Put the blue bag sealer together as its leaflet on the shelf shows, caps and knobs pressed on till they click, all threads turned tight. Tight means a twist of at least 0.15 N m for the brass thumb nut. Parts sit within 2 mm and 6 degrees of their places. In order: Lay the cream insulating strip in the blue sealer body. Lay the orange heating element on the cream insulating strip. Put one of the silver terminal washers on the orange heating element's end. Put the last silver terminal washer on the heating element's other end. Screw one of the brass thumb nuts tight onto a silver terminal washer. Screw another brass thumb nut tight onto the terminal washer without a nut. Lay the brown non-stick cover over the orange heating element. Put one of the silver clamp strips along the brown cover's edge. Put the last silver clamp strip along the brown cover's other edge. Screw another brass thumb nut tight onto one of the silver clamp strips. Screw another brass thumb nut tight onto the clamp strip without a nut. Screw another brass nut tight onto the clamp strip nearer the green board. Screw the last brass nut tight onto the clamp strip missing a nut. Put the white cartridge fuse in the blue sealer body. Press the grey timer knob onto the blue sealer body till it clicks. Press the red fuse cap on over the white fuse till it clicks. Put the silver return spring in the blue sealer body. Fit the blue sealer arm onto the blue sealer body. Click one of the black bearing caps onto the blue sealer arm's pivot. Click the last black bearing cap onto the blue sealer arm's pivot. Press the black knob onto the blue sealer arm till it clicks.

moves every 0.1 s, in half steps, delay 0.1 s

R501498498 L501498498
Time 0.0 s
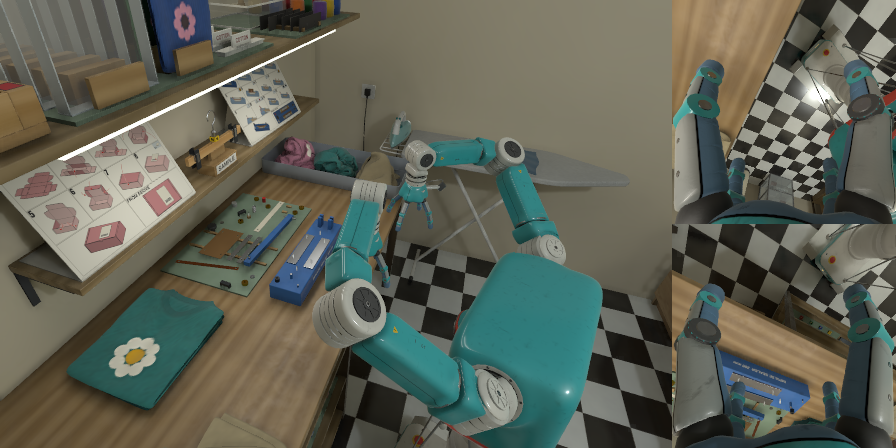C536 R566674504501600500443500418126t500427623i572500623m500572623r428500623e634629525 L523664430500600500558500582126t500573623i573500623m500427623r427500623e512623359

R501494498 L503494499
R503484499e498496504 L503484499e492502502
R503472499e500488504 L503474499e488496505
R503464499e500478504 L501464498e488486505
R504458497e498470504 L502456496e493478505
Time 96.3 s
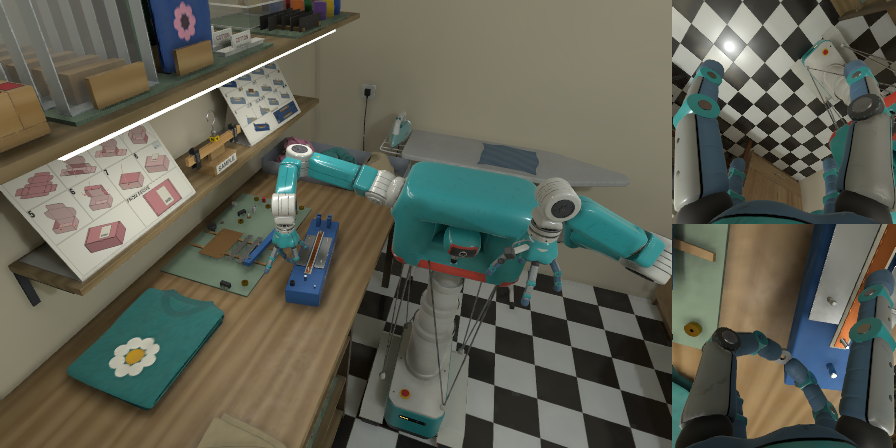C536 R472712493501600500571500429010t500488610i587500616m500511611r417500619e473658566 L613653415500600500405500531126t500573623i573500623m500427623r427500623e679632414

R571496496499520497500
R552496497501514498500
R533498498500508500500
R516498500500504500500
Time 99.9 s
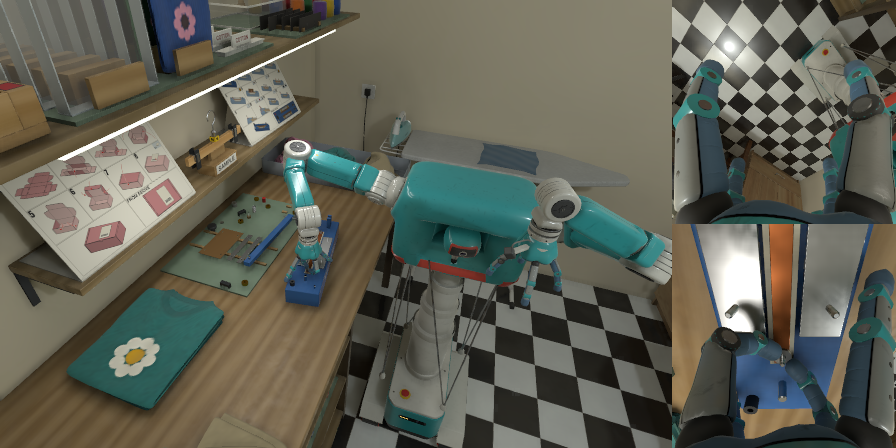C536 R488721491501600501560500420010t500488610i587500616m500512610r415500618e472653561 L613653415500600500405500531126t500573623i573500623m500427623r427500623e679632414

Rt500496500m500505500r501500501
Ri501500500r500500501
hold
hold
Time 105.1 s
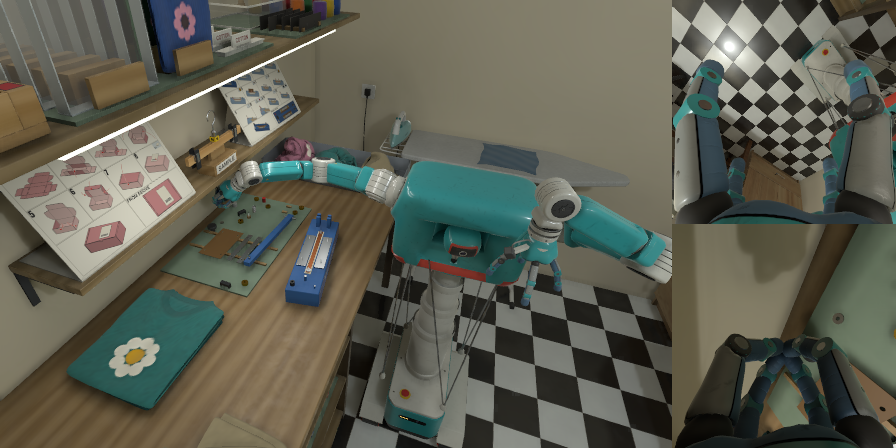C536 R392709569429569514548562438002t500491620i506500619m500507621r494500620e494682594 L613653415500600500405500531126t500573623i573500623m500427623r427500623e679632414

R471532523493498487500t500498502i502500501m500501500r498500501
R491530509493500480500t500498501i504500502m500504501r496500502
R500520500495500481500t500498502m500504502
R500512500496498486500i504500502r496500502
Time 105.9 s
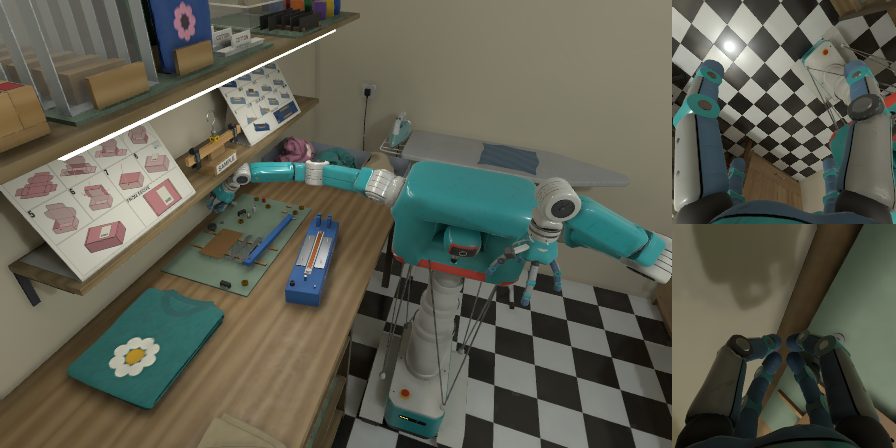C536 R386717573439579508557551435012t500487624i513500623m500513623r488500623e489682589 L613653415500600500405500531126t500573623i573500623m500427623r427500623e679632414

R500508500498500492500
R501520498496500482500
R501532498492500468500
R501540498487498457500
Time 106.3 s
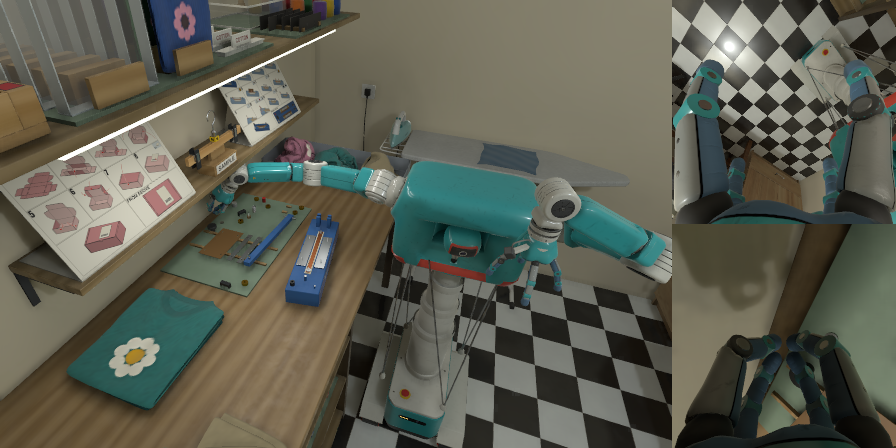C536 R387721573446584506561544434012t500487624i513500623m500513623r488500623e487682587 L613653415500600500405500531126t500573623i573500623m500427623r427500623e679632414

R501534498489498462500
R501526498493498476500
R502524501495498488500
R501522503
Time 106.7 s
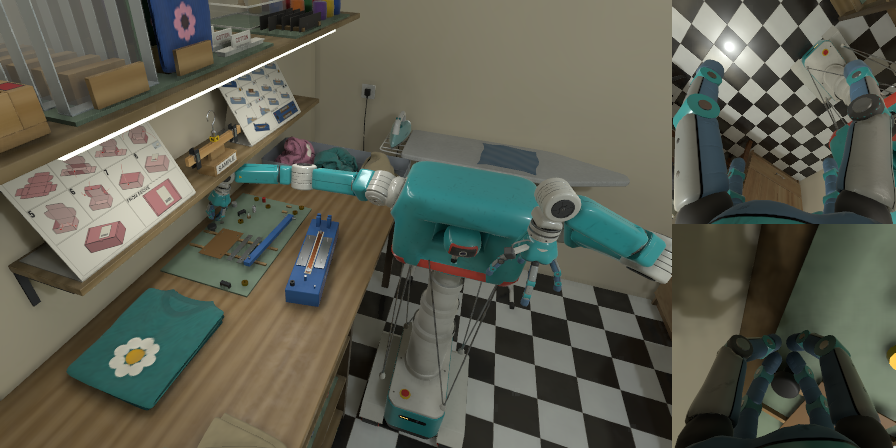C536 R387728572468595499570523433012t500487624i513500623m500513623r488500623e477679574 L613653415500600500405500531126t500573623i573500623m500427623r427500623e679632414

R501514503
hold
hold
hold
hold
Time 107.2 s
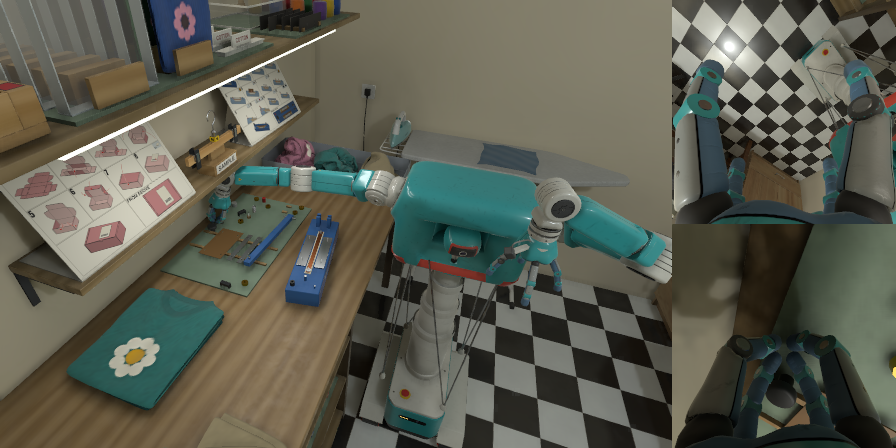C536 R387731573468595498571522433012t500487624i513500623m500513623r488500623e477680572 L613653415500600500405500531126t500573623i573500623m500427623r427500623e679632414

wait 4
R501500503
R501504503501500498500
R502506501
R500504500
R500504500
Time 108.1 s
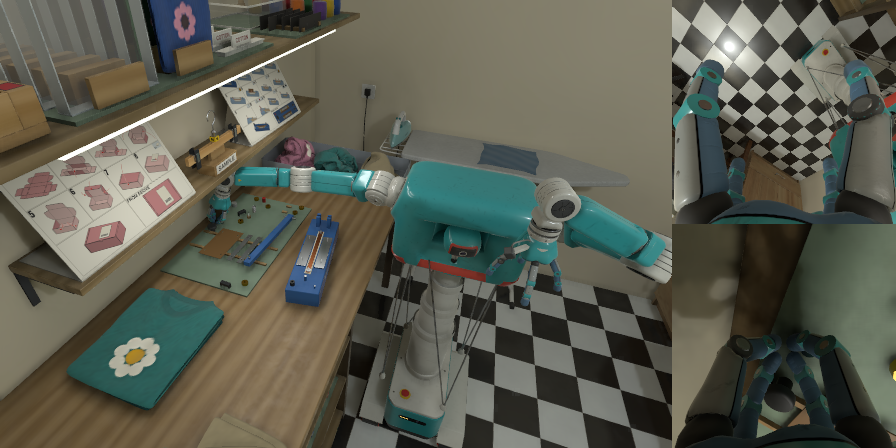C536 R387732573469595499571522433012t500487624i513500623m500513623r488500623e476680571 L613653415500600500405500531126t500573623i573500623m500427623r427500623e679632414

R500498500
hold
Rm500501500
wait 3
R504498502
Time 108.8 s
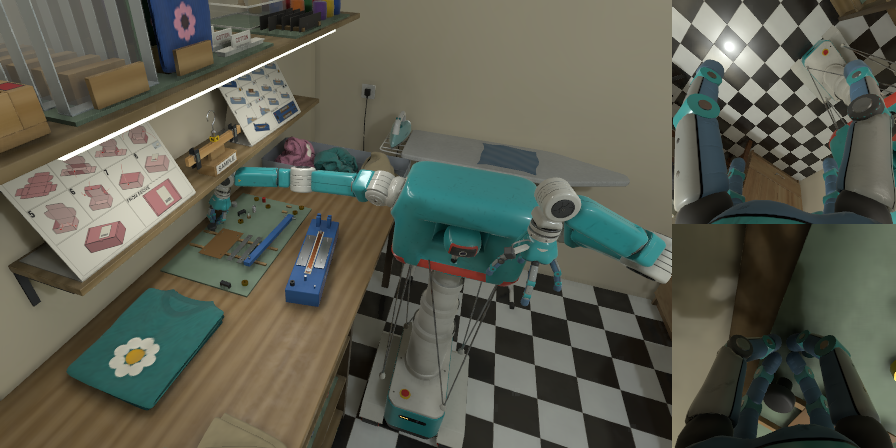C536 R387732573469595499571522433012t500487624i513500623m500513623r488500623e476680571 L613653415500600500405500531126t500573623i573500623m500427623r427500623e679632414

R510498503499500502500
R512498502
R515498502
R515498502
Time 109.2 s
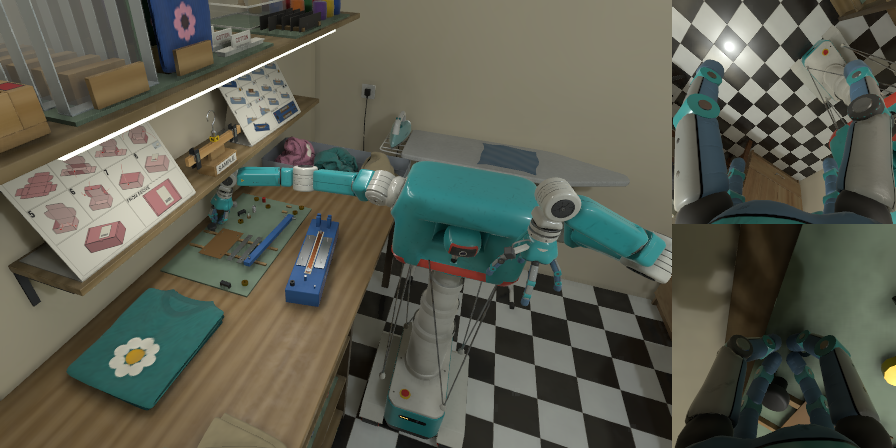C536 R389732573468595499571523433012t500487624i513500623m500513623r488500623e478681575 L613653415500600500405500531126t500573623i573500623m500427623r427500623e679632414

R517500502
R519500503
R519500503
R517500502
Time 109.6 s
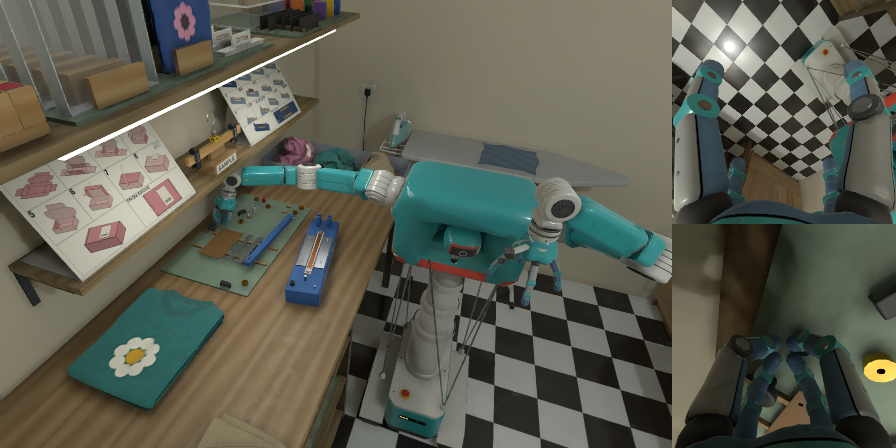C536 R393733573468595499571523433012t500487624i512500623m500513623r488500623e482682580 L613653415500600500405500531126t500573623i573500623m500427623r427500623e679632414

R518500501
R518500501500502500500
R519498503
R517498502i501500501
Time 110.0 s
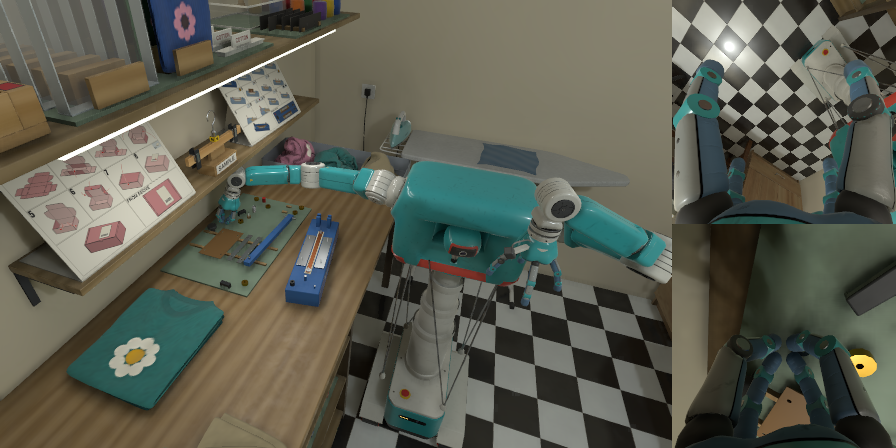C536 R397733573468595499570523433012t500487624i512500623m500513623r488500623e485683584 L613653415500600500405500531126t500573623i573500623m500427623r427500623e679632414

R515500502
hold
hold
hold
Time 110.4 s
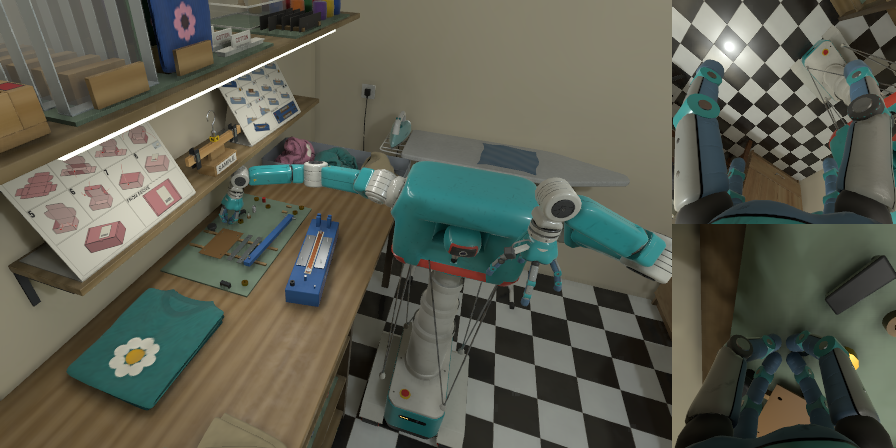C536 R399733573469595499570523433012t500487624i512500623m500513623r488500623e488683587 L613653415500600500405500531126t500573623i573500623m500427623r427500623e679632414

hold
R500480500
R500462500501500503500
R500458500504500514500
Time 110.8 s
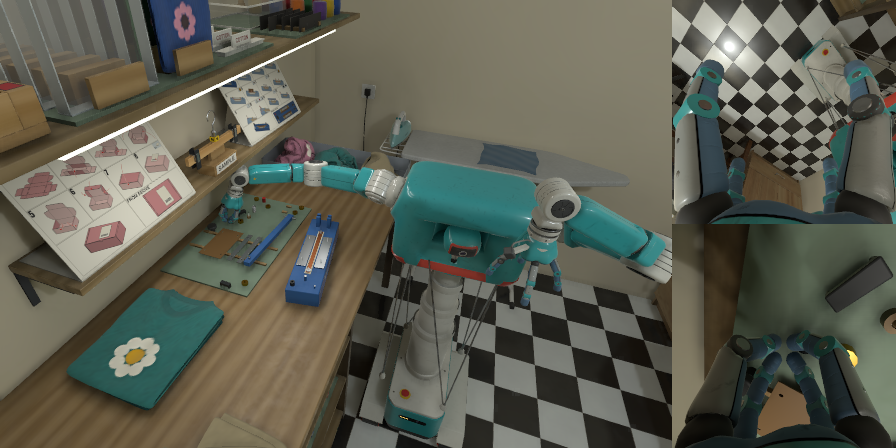C536 R399730573468595499570523433012t500487624i513500623m500513623r488500623e488682587 L613653415500600500405500531126t500573623i573500623m500427623r427500623e679632414

R502464501508500523500
R502468501510502528500
R502470501510502531500
R501476498512502523500
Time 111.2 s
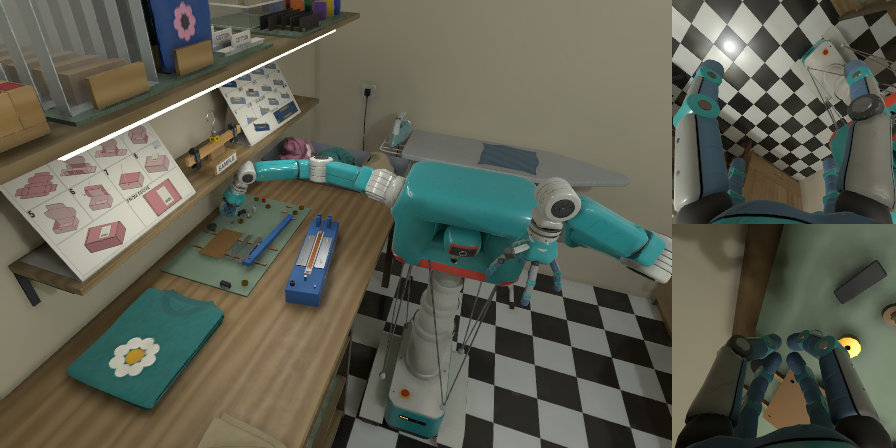C536 R399723574452588505564539434012t500487624i513500624m500513623r488500623e493681593 L613653415500600500405500531126t500573623i573500623m500427623r427500623e679632414

R501484498515502510500
R499492497512504502500
R500498500510504499500
R500498500508502498500
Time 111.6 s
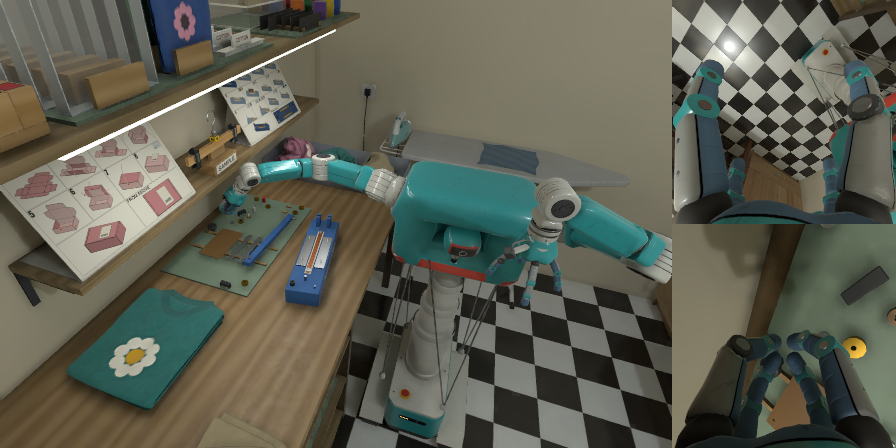C536 R399720573446583514559550437012t500487624i513500624m500513623r488500623e495679595 L613653415500600500405500531126t500573623i573500623m500427623r427500623e679632414

R500498500505502498500
hold
hold
R501498503r499500500
Rt500491503i511500504m500509503r488500504
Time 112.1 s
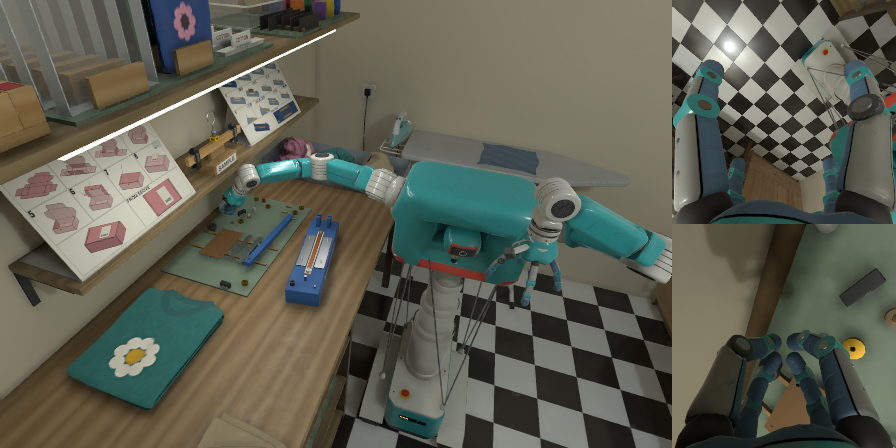C536 R399720573447583518559551438012t500487624i513500624m500513623r488500623e494678595 L613653415500600500405500531126t500573623i573500623m500427623r427500623e679632414

Rt500472506i541500505m500528506r459500505
Rt500453503i560500498m500547503r440500499
Rt500451497i567500484m500550498r433500485
Rt500466493i550500480m500537494
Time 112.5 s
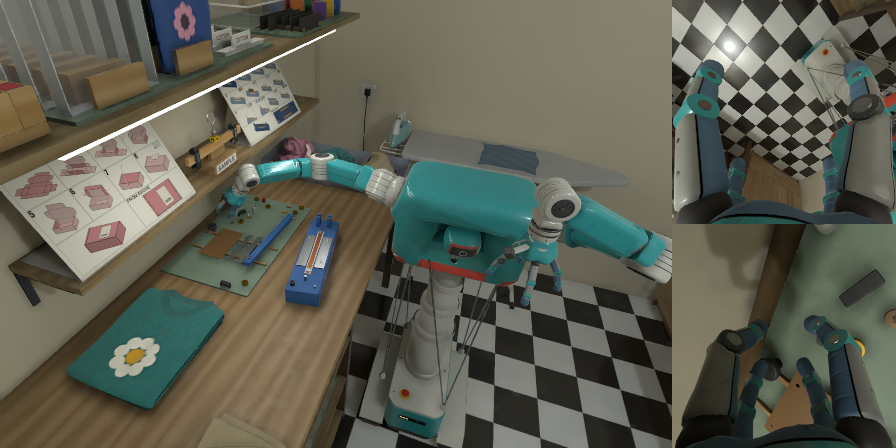C536 R399720574447583518559551438061t500462630i545500630m500536629r455500629e494678595 L613653415500600500405500531126t500573623i573500623m500427623r427500623e679632414

Rt500483495r476500487
Ri513500490r490500493
Rr492500493
Rt500505500m500497500
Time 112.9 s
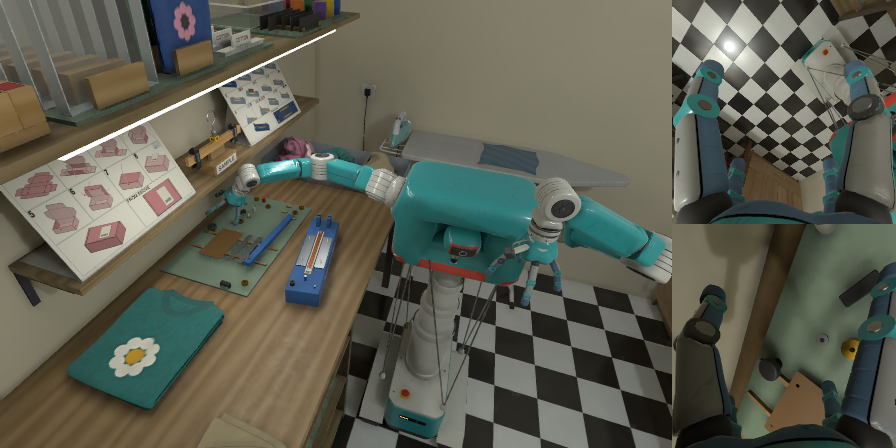C536 R399720574447583518559551438126t500427623i594500610m500572624r410500614e494678595 L613653415500600500405500531126t500573623i573500623m500427623r427500623e679632414

R500496500t500512500m500488500
Rt500511500m500488500
R500494500t500510499m500490499
R502494501502500501500t500507499m500490499
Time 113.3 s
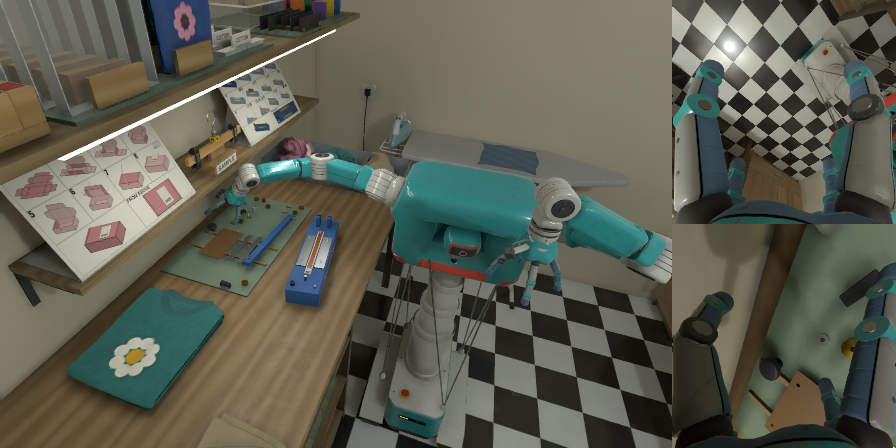C536 R399720573447583518559551438111t500437624i593500612m500562624r404500608e494678595 L613653415500600500405500531126t500573623i573500623m500427623r427500623e679632414

Rt500506500m500489500
R500496500501500503500t500505500m500488500
R500494500t500506500m500487499
Rt500507500m500488496
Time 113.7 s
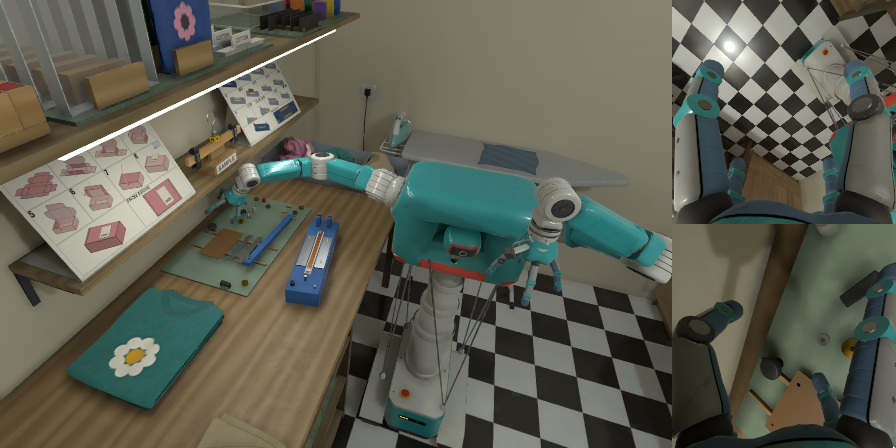C536 R399720573446582518559552438094t500445623i592500612m500552623r404500608e494678595 L613653415500600500405500531126t500573623i573500623m500427623r427500623e679632414

R501494503502500501500t500508500m500488492e501512498
R500494500501500503500t500508500m500487489e502522496
R500496500t500508498m500489492e502520496
R500496500501500503500t500508495m500489496e501512498
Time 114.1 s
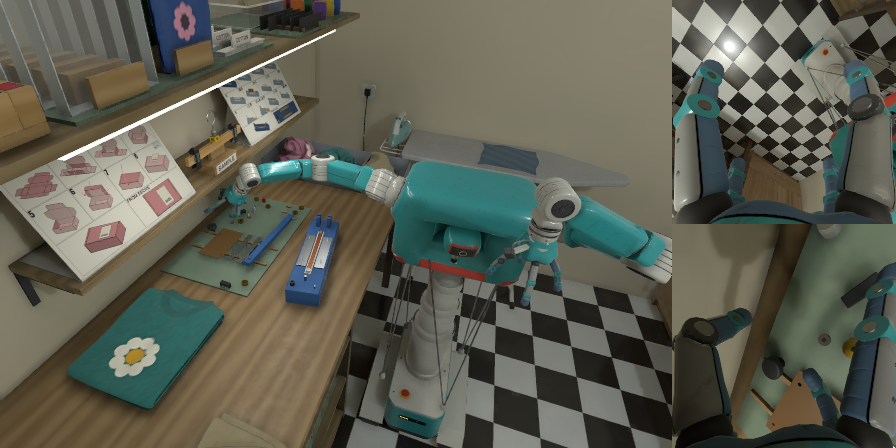C536 R399719573445581519558553438066t500454623i592500612m500534616r404500608e494680595 L613653415500600500405500531126t500573623i573500623m500427623r427500623e679632414

R502494501t500510492m500490499e503510499
Rt500511490m500494499
R500494500501500503500t500511492m500495499
R502496501498504504500t500508496
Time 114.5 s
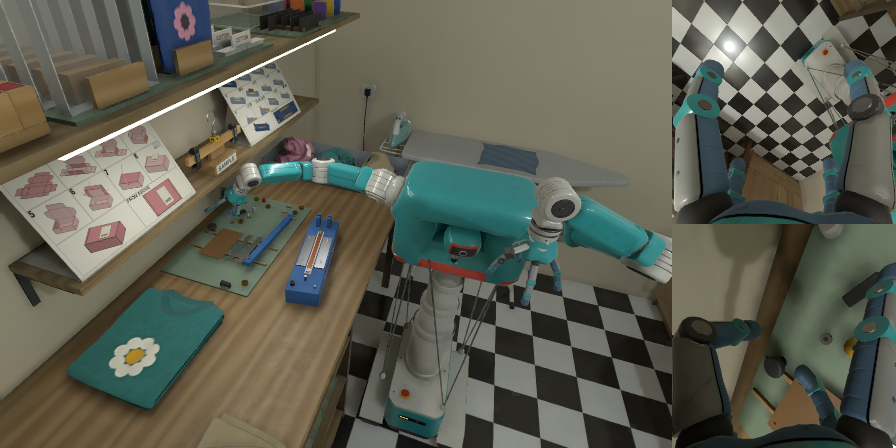C536 R399718573444581519557554439043t500467615i592500612m500523612r404500608e495683594 L613653415500600500405500531126t500573623i573500623m500427623r427500623e679632414

R508496502485522503500t500506499
R515498502469540506500t500505500
R521502500462552506500t500505500m500499500
R521506500461554504500t500504499m500498499r500500501
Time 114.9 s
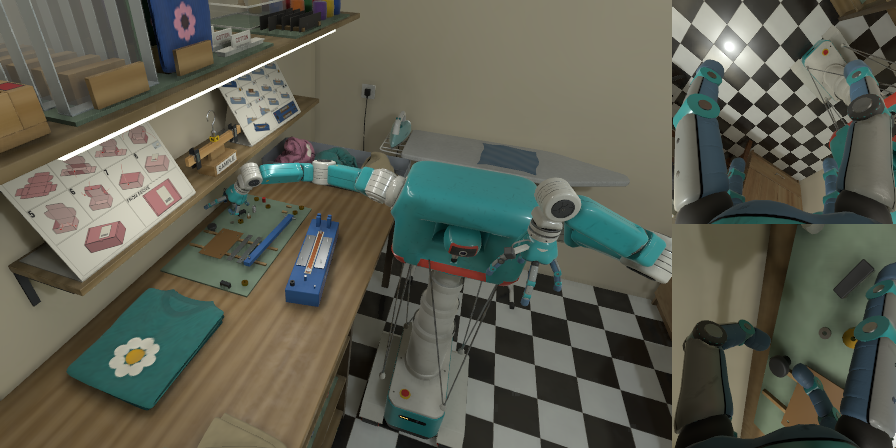C536 R400717573444581519548550428032t500475611i592500612m500521611r404500608e496685594 L613653415500600500405500531126t500573623i573500623m500427623r427500623e679632414

R513514501472536496500t500507496i502500498m500491495r502500502e498512495
R506522501486516488500t500501499i504500497m500497499r500500501e491494495
R502514501494504490500t500505497i502500498m500492496r504500503
Rt500498502i505500495m500505503r499500499
